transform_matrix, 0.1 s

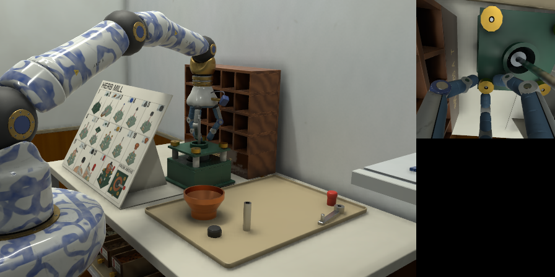R 635 256 940, 0 -1 -100, -92 39 0, 29, tips 0 -22 146, 20 11 146, -19 11 146. Base. Camera -52 -717 1219, 57 79 -23, 81 -59 1
matrix: -0.392 -0.920 -0.003 0.635 -0.920 0.392 -0.007 0.256 0.008 0.000 -1.000 0.940; gripper: 0.029; thumb: 0.000 -0.022 0.146; index: 0.020 0.011 0.146; middle: -0.019 0.011 0.146
base: 0.000 0.000 0.000

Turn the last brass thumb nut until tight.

matrix: -0.546 -0.838 -0.004 0.635 -0.838 0.546 -0.007 0.256 0.008 0.000 -1.000 0.942; gripper: 0.022; thumb: 0.000 -0.019 0.146; index: 0.016 0.009 0.146; middle: -0.017 0.010 0.146
